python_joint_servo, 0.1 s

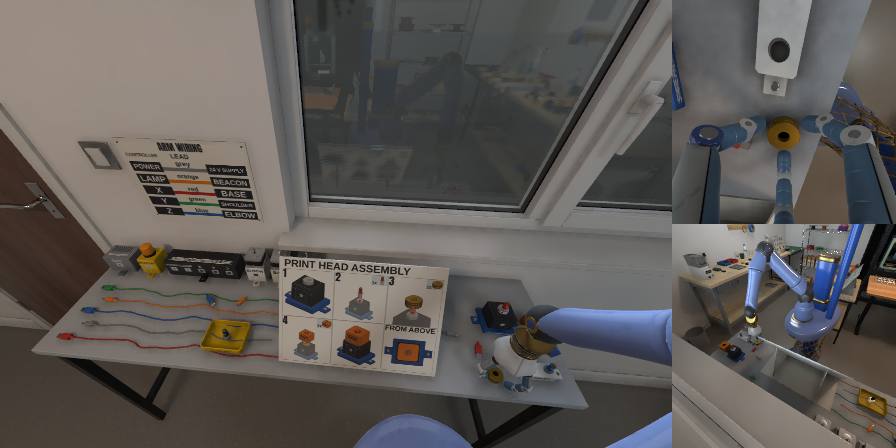R joints 56 41 41 124 -50 34 -151, 409 -133 21, 0 1 -100, -99 12 0, 47, tips 0 -32 146, 27 16 146, -27 16 146. Torso joints 512. Base. Camera 20 178 765, 72 24 -65, 32 -95 0
arm.servo_j([0.980, 0.714, 0.720, 2.163, -0.873, 0.587, -2.633])
arm.gripper.move(0.047)
arm.move_thumb(0.000, -0.032, 0.146)
arm.move_index(0.027, 0.016, 0.146)
arm.move_middle(-0.027, 0.016, 0.146)
torso.move(0.512)
base.move(0.000, 0.000, 0.000)

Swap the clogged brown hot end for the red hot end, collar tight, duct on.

arm.servo_j([0.966, 0.724, 0.702, 2.164, -0.891, 0.573, -2.618])
arm.gripper.move(0.048)
arm.move_thumb(0.000, -0.033, 0.147)
arm.move_index(0.028, 0.017, 0.147)
arm.move_middle(-0.028, 0.017, 0.147)
